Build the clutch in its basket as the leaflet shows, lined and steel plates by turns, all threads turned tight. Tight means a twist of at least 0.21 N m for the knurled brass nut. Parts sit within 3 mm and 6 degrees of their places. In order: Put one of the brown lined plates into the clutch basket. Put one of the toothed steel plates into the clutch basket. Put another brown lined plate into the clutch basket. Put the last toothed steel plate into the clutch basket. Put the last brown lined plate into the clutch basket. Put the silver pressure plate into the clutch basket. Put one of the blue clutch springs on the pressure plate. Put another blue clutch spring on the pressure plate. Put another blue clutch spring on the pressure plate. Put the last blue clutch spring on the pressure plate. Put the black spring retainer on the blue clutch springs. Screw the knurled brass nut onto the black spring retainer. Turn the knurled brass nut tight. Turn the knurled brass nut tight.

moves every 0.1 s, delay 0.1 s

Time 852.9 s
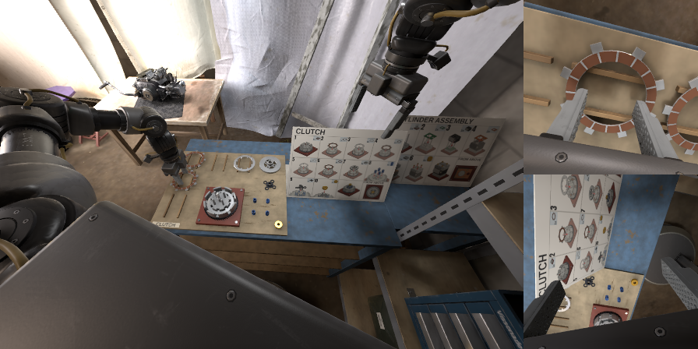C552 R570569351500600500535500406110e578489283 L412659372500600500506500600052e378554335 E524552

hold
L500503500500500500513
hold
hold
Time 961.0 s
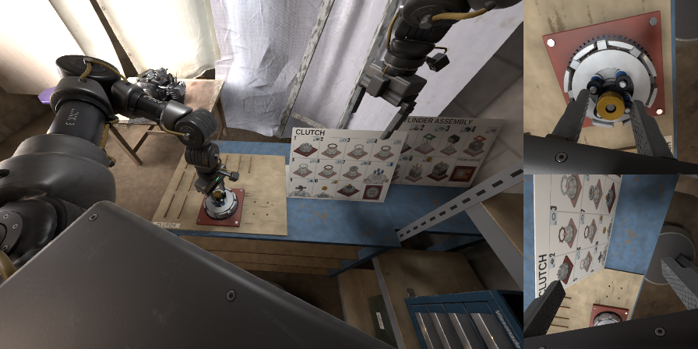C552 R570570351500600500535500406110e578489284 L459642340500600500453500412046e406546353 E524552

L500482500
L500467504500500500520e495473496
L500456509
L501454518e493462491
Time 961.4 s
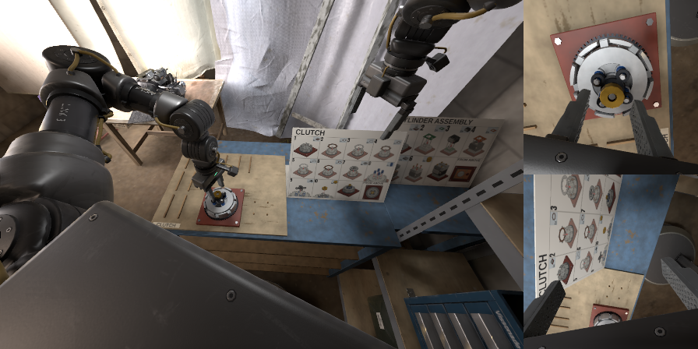C552 R571570351500600500535500406110e578490284 L459633341500600500453500412046e405542353 E524552

L501461525e496466491
L501471527e498474493
L501481523
L501490514
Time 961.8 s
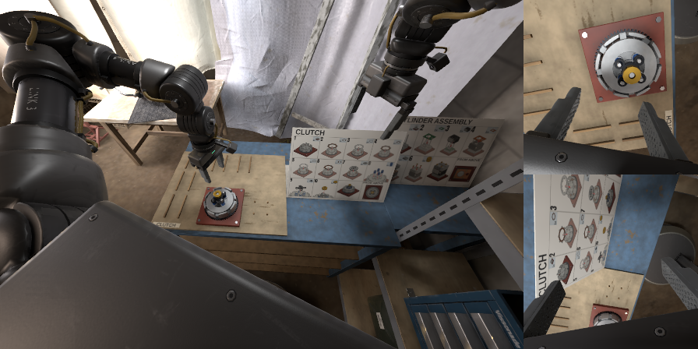C552 R570570351500600500535500406110e578489284 L459619350500600500453500412066e403529350 E524552

L500495506
L500498501501500500500
hold
L500500500
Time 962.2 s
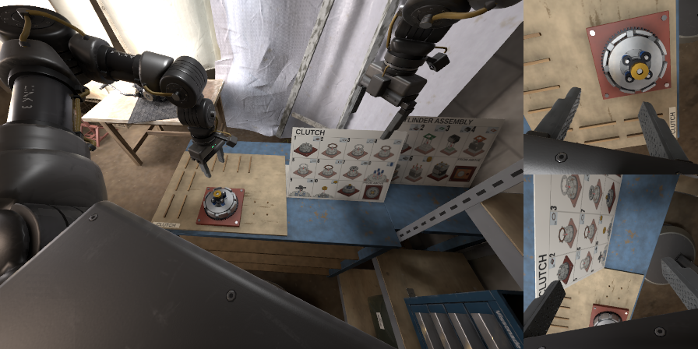C552 R571570351500600500535500406110e578489284 L460617353500600500453500412066e403527349 E524552

hold
hold
hold
hold
hold
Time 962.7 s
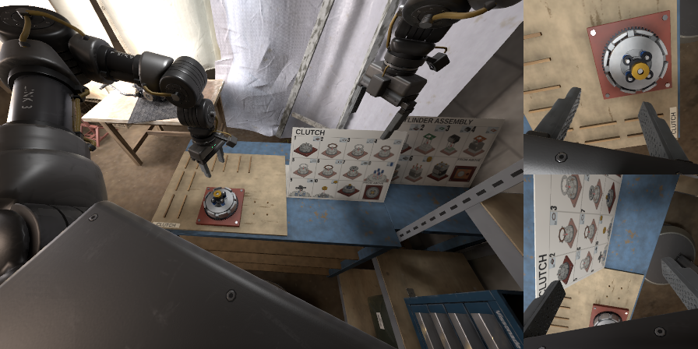C552 R570570351500600500535500406110e578489284 L459617353500600500453500412066e403527349 E524552

hold
hold
hold
hold
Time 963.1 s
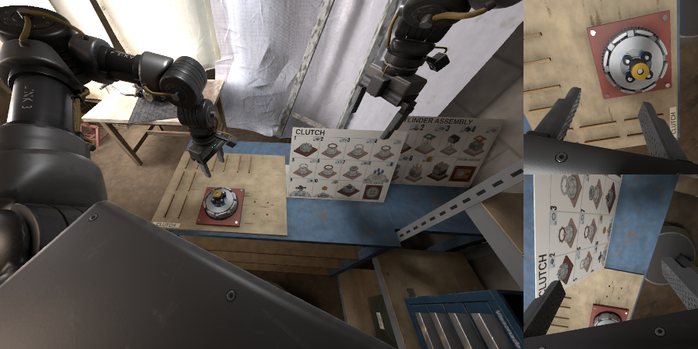C552 R570570351500600500535500406110e578489284 L459617353500600500453500412066e403527349 E524552

hold
hold
hold
hold
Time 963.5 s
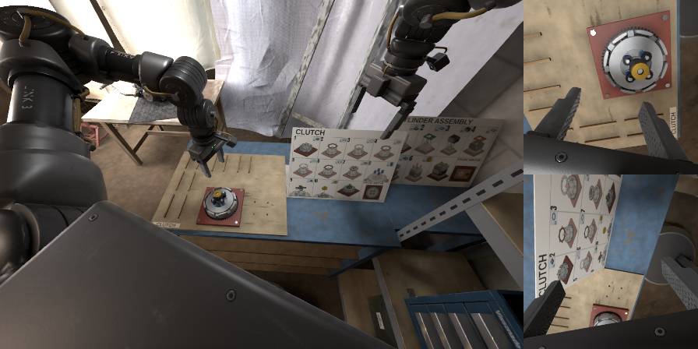C552 R570570351500600500535500406110e578489284 L459617353500600500453500412066e403527349 E524552

done
